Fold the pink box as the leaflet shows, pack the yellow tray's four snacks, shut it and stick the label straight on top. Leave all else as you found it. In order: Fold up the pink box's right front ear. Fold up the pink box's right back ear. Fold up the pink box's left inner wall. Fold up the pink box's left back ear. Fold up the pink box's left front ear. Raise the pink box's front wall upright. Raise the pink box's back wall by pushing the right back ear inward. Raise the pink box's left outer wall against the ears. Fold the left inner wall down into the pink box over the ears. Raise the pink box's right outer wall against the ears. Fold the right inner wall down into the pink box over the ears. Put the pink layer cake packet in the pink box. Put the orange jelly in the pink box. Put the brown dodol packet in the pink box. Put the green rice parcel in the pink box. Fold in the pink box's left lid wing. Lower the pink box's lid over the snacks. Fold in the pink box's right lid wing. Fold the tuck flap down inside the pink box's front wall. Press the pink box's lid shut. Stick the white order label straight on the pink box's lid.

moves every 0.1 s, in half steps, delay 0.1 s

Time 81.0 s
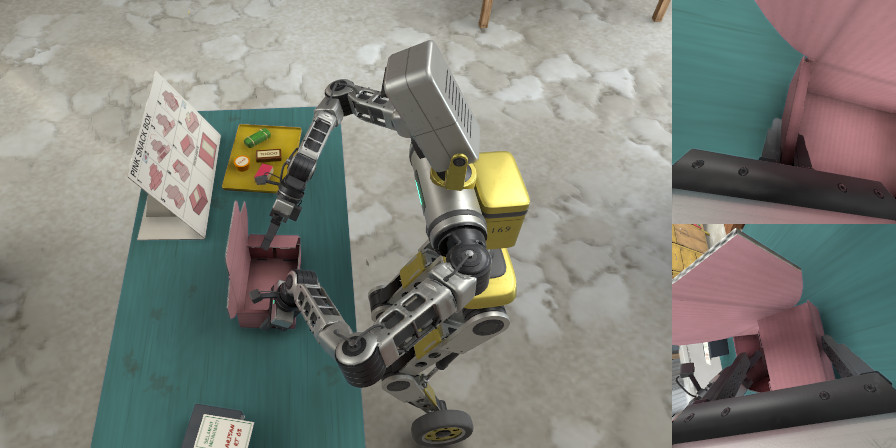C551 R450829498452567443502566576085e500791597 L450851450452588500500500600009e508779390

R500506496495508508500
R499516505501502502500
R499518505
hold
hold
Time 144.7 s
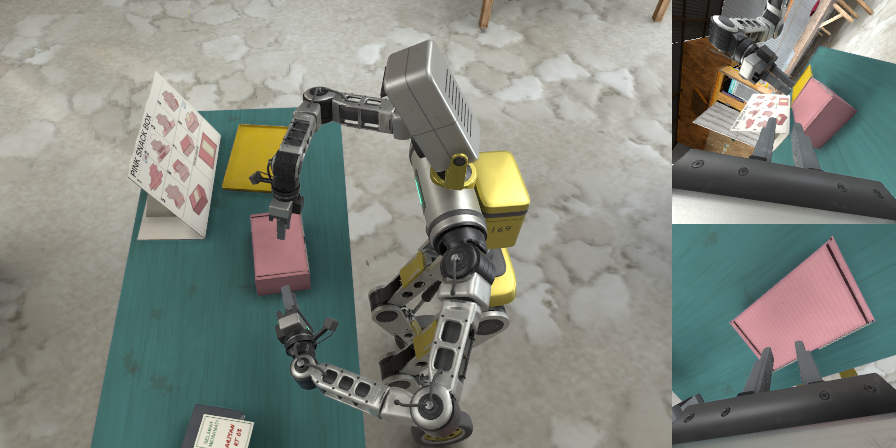C551 R456816501494599491536511593031e482776571 L467811444473508596531595501023e548787367

R442488528514542489500 L483492373491482501500
R478496511 L484492375492482498504
R497502502 L484492375492484498500
L484492375493484500503
L481496374491482501500
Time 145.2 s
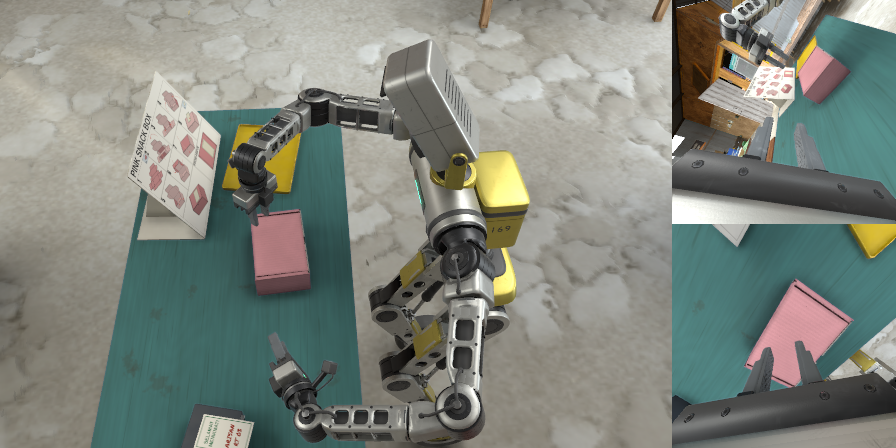C551 R446814506500600500559500581031e481774567 L462809410458516589532595498034e555781365

L482502376490482499500
L482506376490482499500e482496501
L482508376493482500500
L482510380493482500500
L484512386492484498500
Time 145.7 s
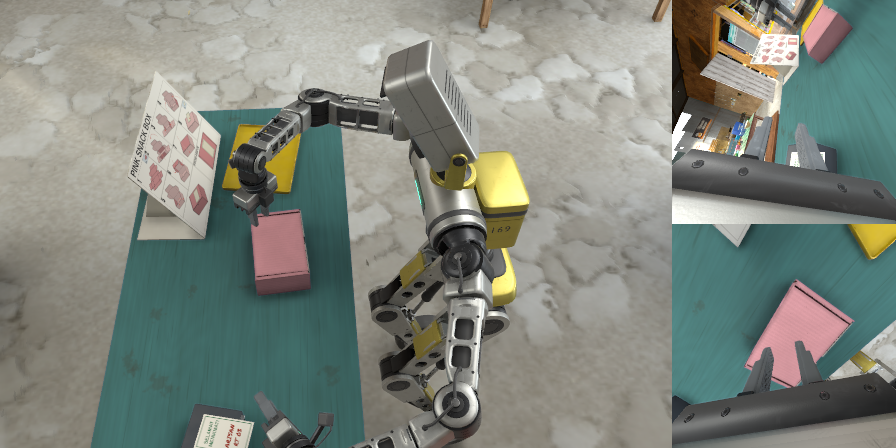C551 R446814506500600500558500581031e481774567 L458810376444523579533594496034e550782366

L488508426493488500500
L495506473
L498502497
hold
hold
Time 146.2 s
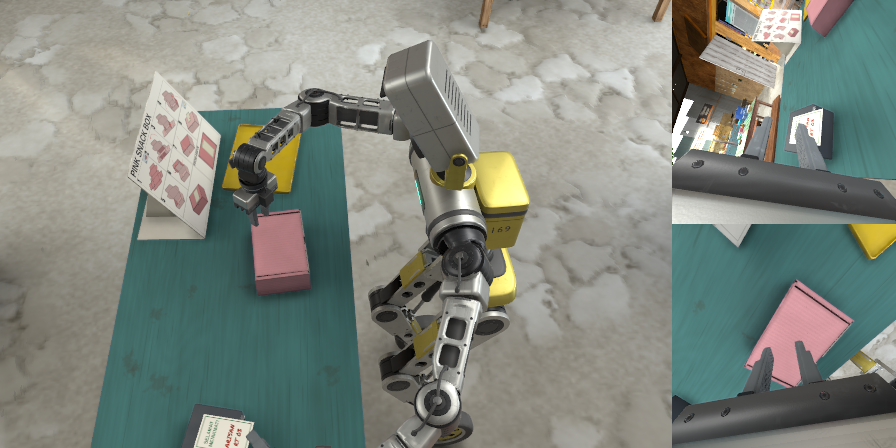C551 R446814506500600500558500581031e481774567 L456811363439526574534594495034e544783367

L498534501
L498566501
L497582502
L494576506
L483562522
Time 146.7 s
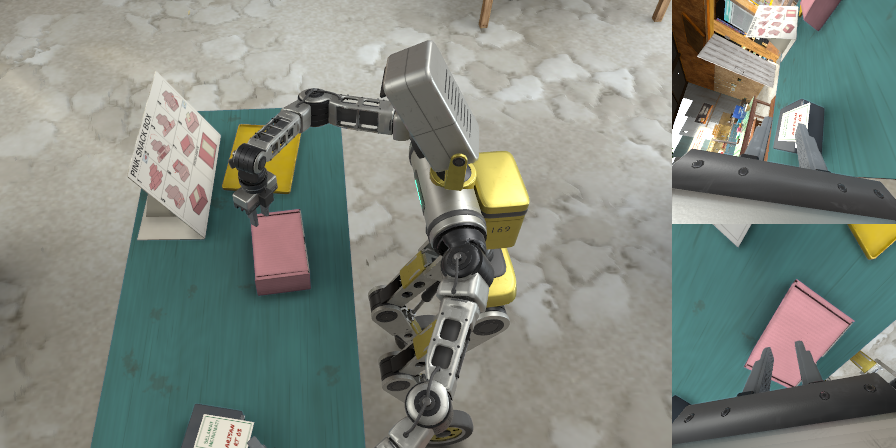C551 R446814506500600500558500581031e481774567 L455824363438526574534594495034e538791371

L470546539
L464532545
L466520541
L479510524
hold
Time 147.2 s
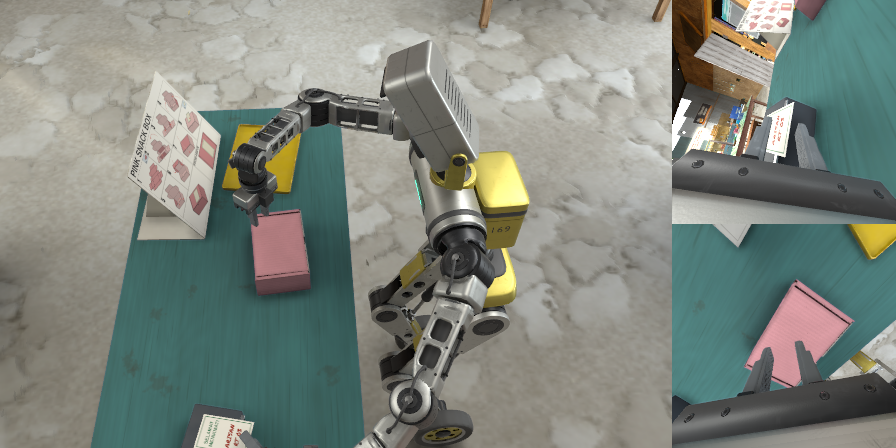C551 R446814506500600500558500581031e481774567 L448834373439526575533594495034e534795374

hold
L502498499500500500466
hold
L500500500
hold
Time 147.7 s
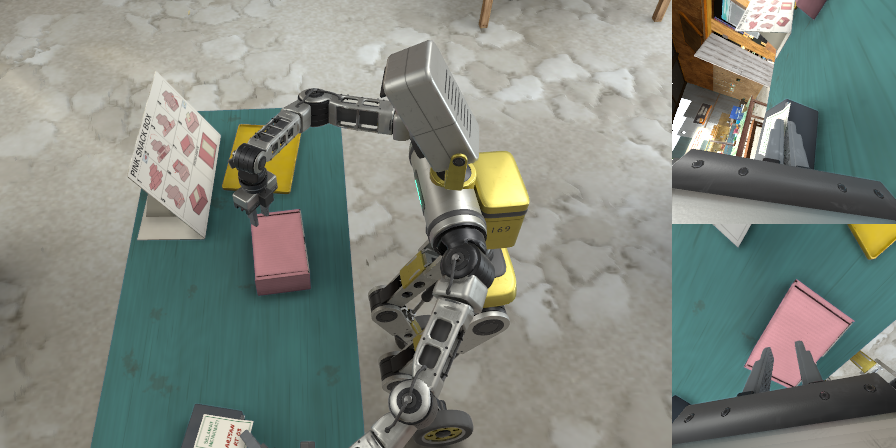C551 R446814506500600500558500581031e481774567 L447833373438525574533594495000e534794374

hold
hold
L503496501
L504480500
L509456499499500503500
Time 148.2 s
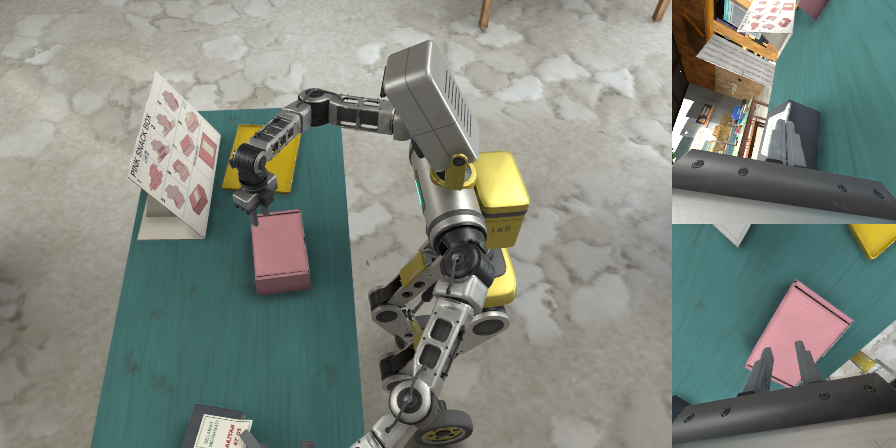C551 R446814506500600500558500581031e481774567 L447832373438525575533594495000e536793373

L512438500502500511500
L510420517502500515500
L508412542503498517500
L513434573502496511500
L515464600500494504500
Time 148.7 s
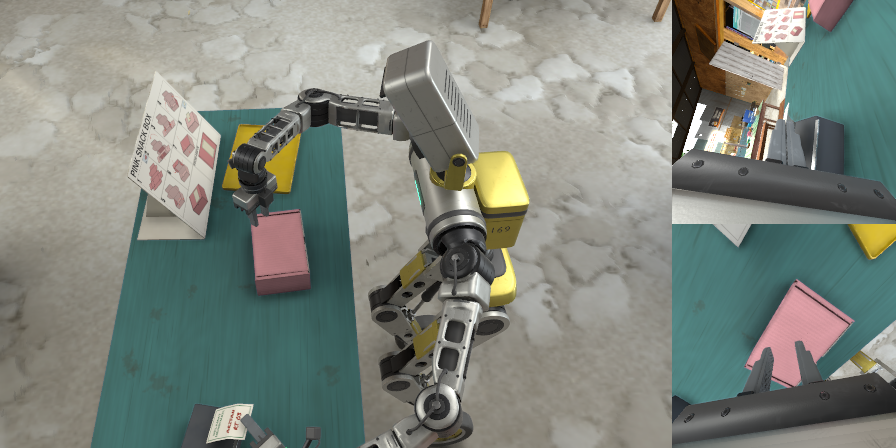C551 R446814506500600500558500581031e481774567 L450813379435518574523597497000e551785366

L514484617500494500500
L515490624501492497500
L516492625500492496500
L516492625500494496500
L515494626501494497500
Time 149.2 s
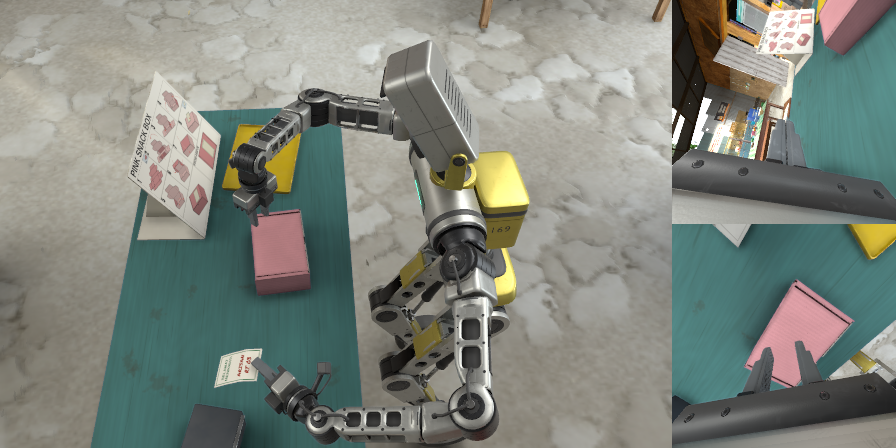C551 R446814506500600500558500581031e481774567 L454810411430519569525597498000e561779364

L515498626501492497500
L515500626500492500500
L514500625499492503500
L514506622500492504500e444534515
L514508622500492504500e434552525
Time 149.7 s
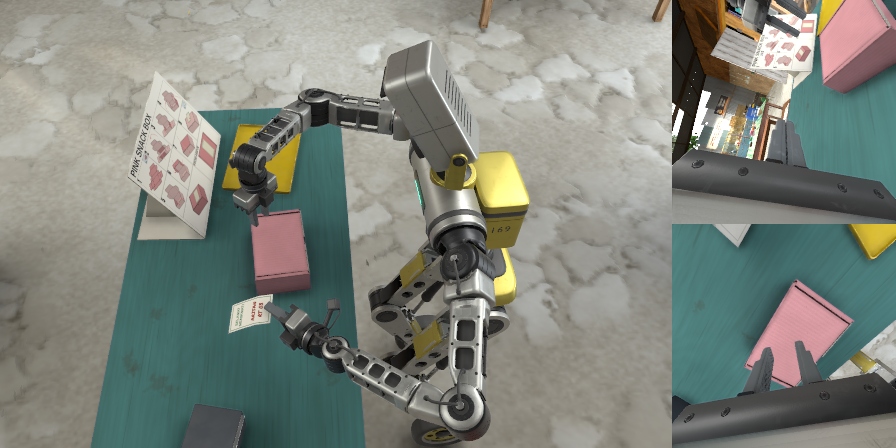C551 R446814506500600500558500581031e481774567 L457809445425519564525597500000e552785366

L514514622500492504500e425566538
L514514622499492505500
L514512622500492507500
L513514620500490507500
L513520620500490507500
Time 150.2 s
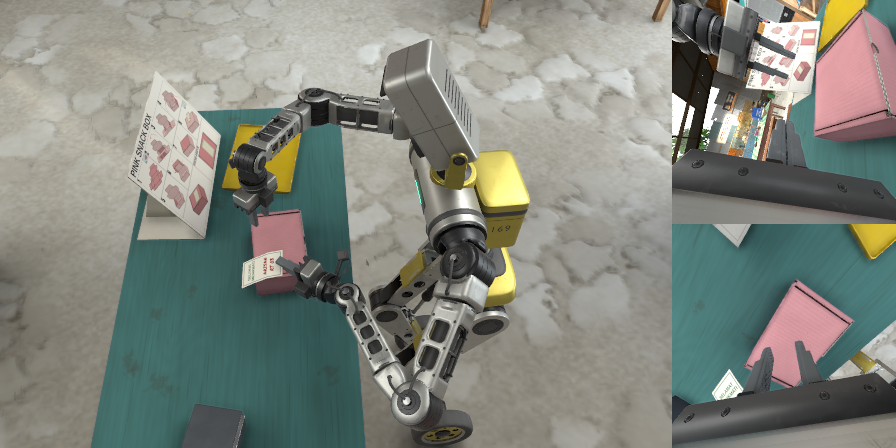C551 R446814506500600500558500581031e481773567 L462813481419515557519598502000e530806382

L513524620499492505500e439582613
L515532619499492505500e455574620
L515536615500492507500e474568620
L511526577
L507510531
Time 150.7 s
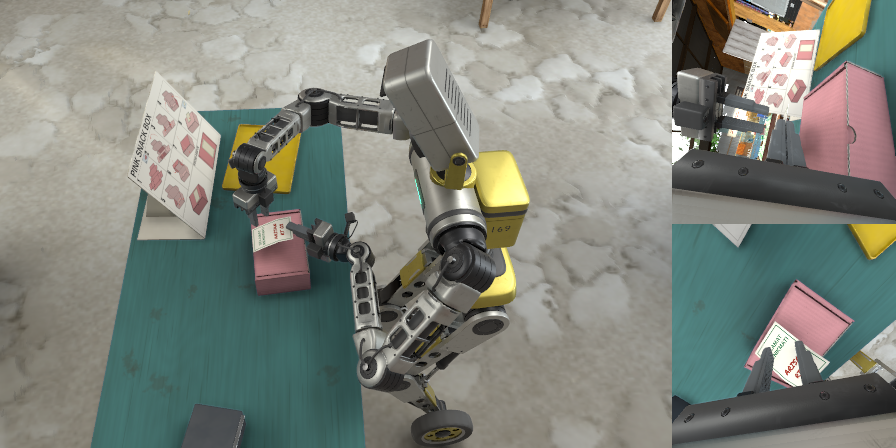C551 R446814506500600500558500581031e481774567 L465821509415511552514599502000e520824411

hold
hold
R504522500 L500518500500500500500
R510544501 L500534500
R510558501 L502538499
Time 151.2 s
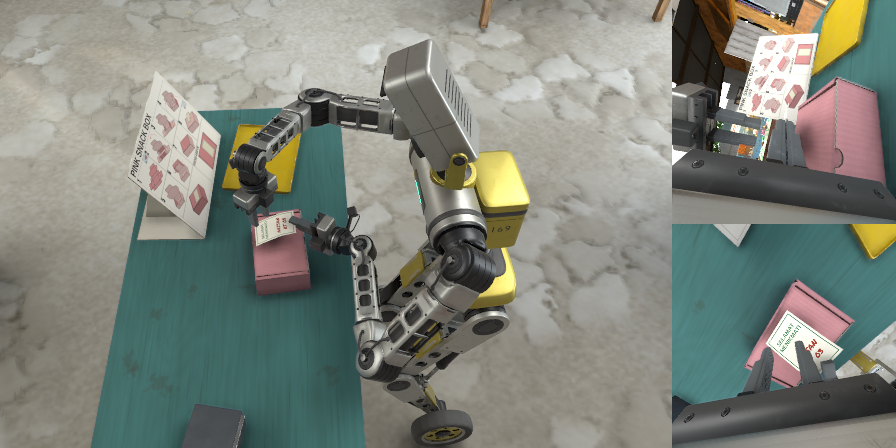C551 R447817506500600500558500581031e481776568 L465824511415511551514599502000e522826411

R505560501e504524507 L504532500
R503558501e504518507 L504526500
R503552501e504522502 L503522501
R503540501e504520502
R502530499 L500504500
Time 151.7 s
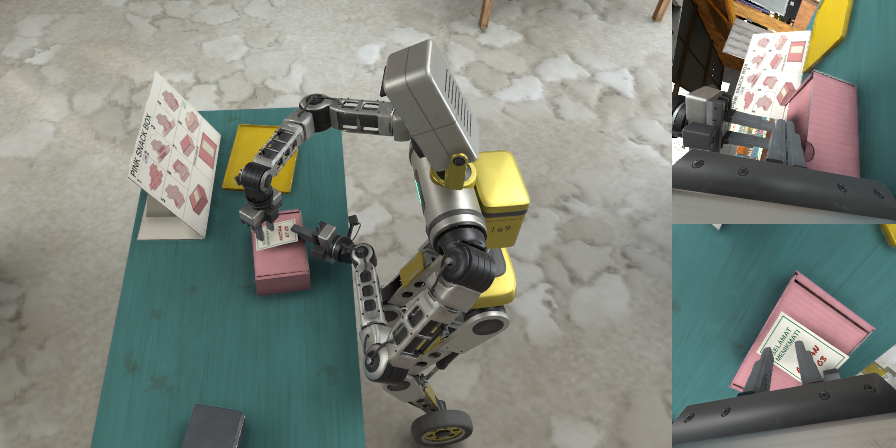C551 R448833506500600500558500581031e482782569 L466831511415511551514599502000e525828411

R500522500
R500520500 L497498499500500500513
R500518500 L500492500
L502488499
L506492499
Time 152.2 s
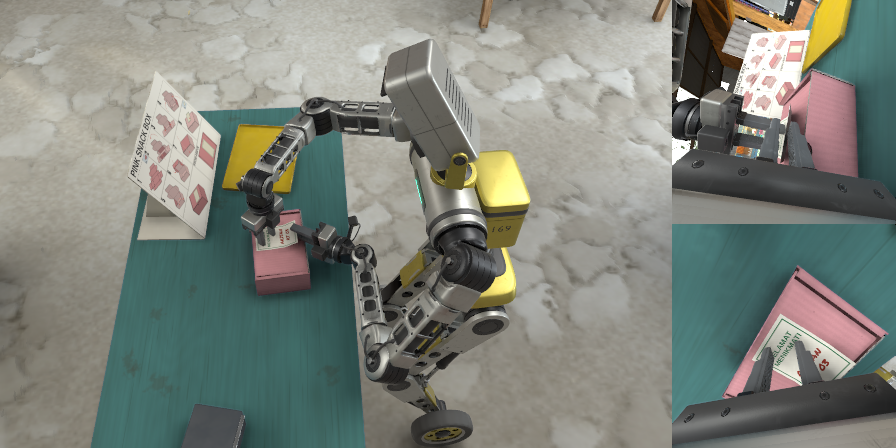C551 R449835506500600500558500581031e482783570 L466830511415511552514599502013e524828411

L508498493
L526498482
L547494470500502500500
L553488457500514500500e522476431
R500508500 L549478445500528500517
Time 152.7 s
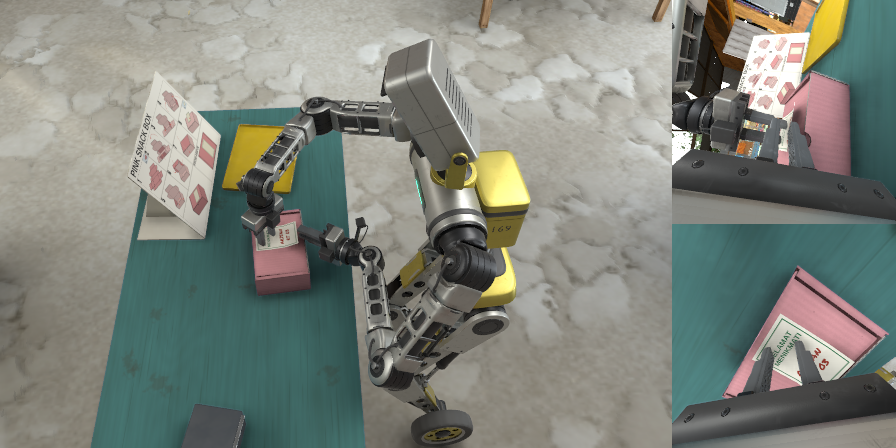C551 R448835506500600500558501581031e482783570 L474829506416511553514599502013e529826403

R507490500 L537464429500536500500
R521470504 L528454418500538500540
R553468508 L514446410500538500540
R580486513 L503446415500536500519
R564512511 L498464445500524500500
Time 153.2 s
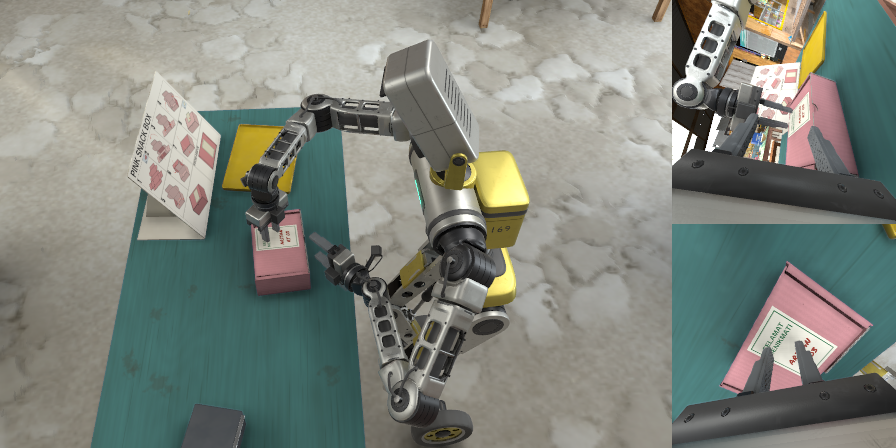C551 R457831507500600500558500581031e484783575 L482817485437511577514599497080e541800373

R531528505
R508532502
R501528502
R500516500
R500514500
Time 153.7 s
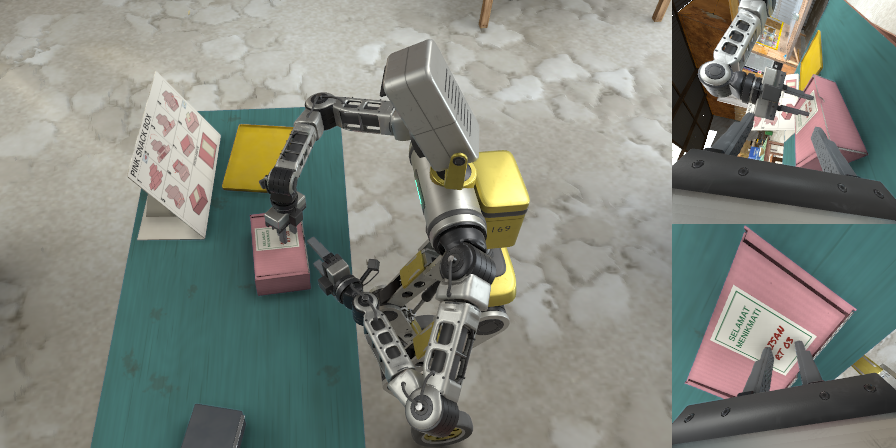C551 R463836508499600500558501581031e486786577 L482814481443511581513599496080e544798372

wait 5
L497500499
hold
hold
R500476500e496478500
R499438503501500497539e493462500
R497406514 L500500500
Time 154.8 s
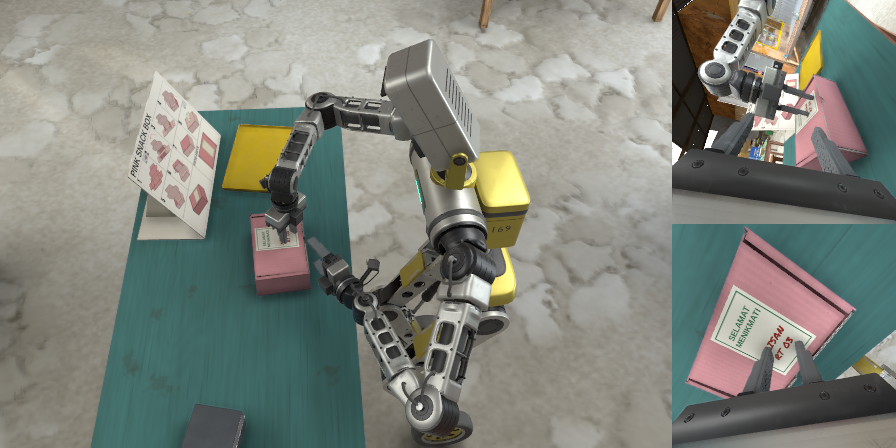C551 R463830508500600500558500581050e485782577 L481815481443511581513599496080e544798372

R497398530500500500540
R489404548500500500530e511442533
R487420557e517438536
R490454538
R497484514
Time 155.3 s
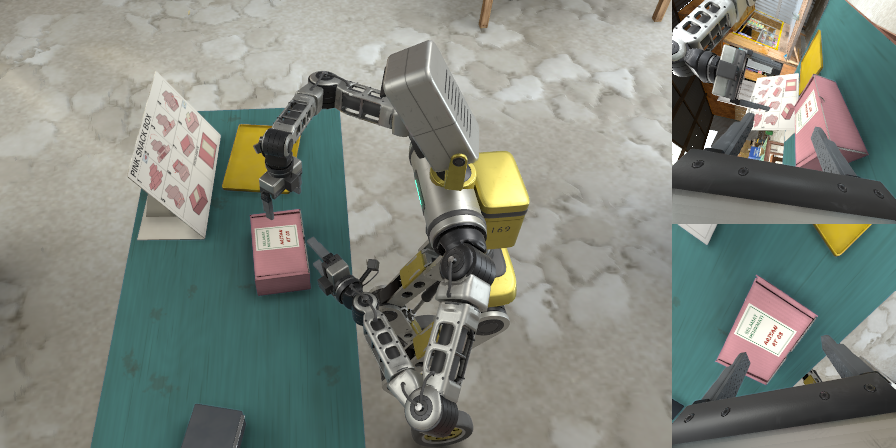C551 R460808519499600499559501581100e488769584 L481814481443511581513599496080e544798372

hold
hold
hold
hold
hold
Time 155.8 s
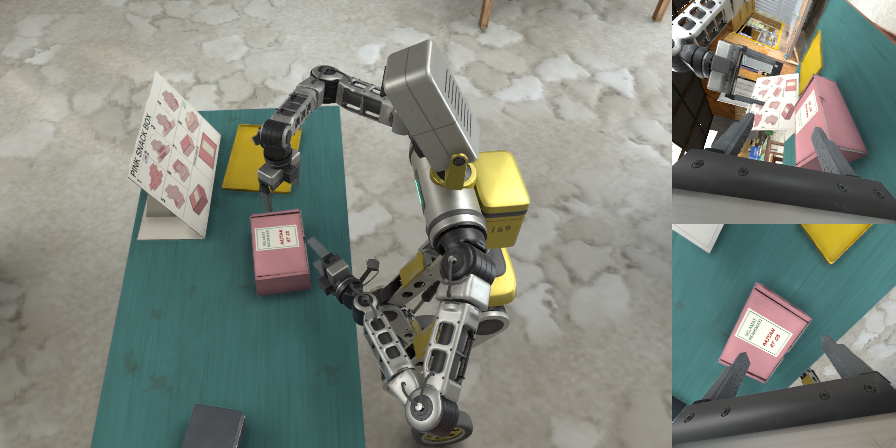C551 R460808519500600500558500581100e488769584 L481814481443511581513599496080e544798372

hold
hold
hold
hold
hold
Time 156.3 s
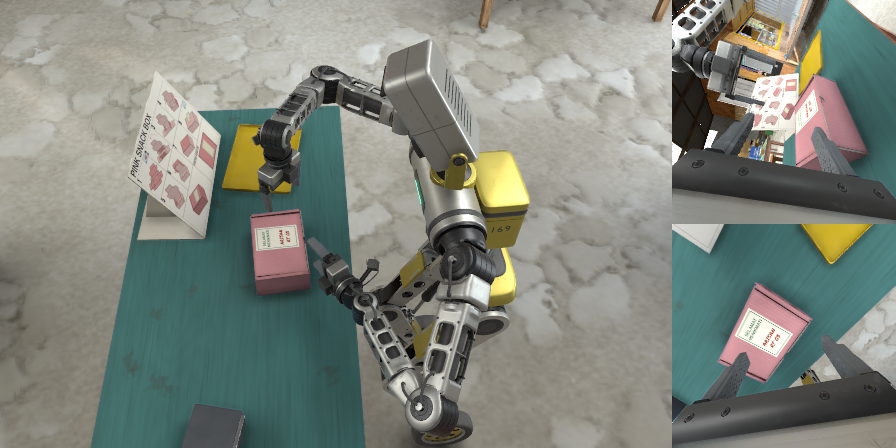C551 R460808519500600500558500581100e488769584 L481814481443511581513599496080e544798372

done
